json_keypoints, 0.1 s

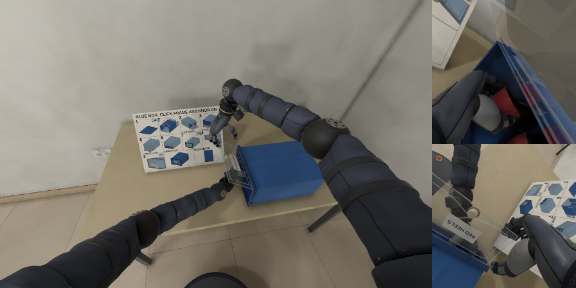R 626 -47 220, 8 -41 -91, -17 89 -42, 60, tips 15 10 124, 21 85 126, 4 84 125, -13 85 122, -27 87 109. L 600 -177 62, 20 -96 -20, -98 -20 0, 41, tips 14 -15 124, 21 -71 126, 4 -71 125, -12 -70 122, -28 -83 110. Base. Head 0 45. Camera 132 0 695, 71 0 -71, 0 -100 0
{"right": {"points": [616.2, 2.4, 328.5, 633.0, -82.4, 236.2, 619.2, -11.2, 202.8], "thumb": [15.1, 9.6, 124.4], "index": [21.4, 84.6, 125.6], "middle": [3.6, 84.1, 124.9], "ring": [-12.6, 85.4, 121.9], "little": [-27.3, 87.3, 108.8]}, "left": {"points": [576.7, -61.4, 85.5, 570.8, -182.8, 62.1, 630.2, -170.5, 62.1], "thumb": [14.1, -15.4, 124.1], "index": [20.6, -71.2, 125.5], "middle": [3.7, -71.0, 124.9], "ring": [-12.3, -70.3, 121.7], "little": [-27.5, -82.8, 109.8]}, "base": [0.0, 0.0, 0.000], "head": [-0.001, 0.786]}

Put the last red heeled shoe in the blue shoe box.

{"right": {"points": [616.0, 2.3, 328.7, 632.8, -82.4, 236.4, 619.0, -11.3, 203.0], "thumb": [15.2, 9.5, 124.4], "index": [21.4, 84.5, 125.6], "middle": [3.5, 84.5, 125.1], "ring": [-12.6, 85.7, 121.9]}, "left": {"points": [576.2, -61.0, 85.8, 576.8, -181.2, 63.0, 623.3, -171.6, 63.0], "thumb": [15.1, -31.4, 120.6], "index": [20.7, -62.7, 123.5], "middle": [3.8, -66.5, 123.4], "ring": [-12.3, -67.9, 121.2]}}
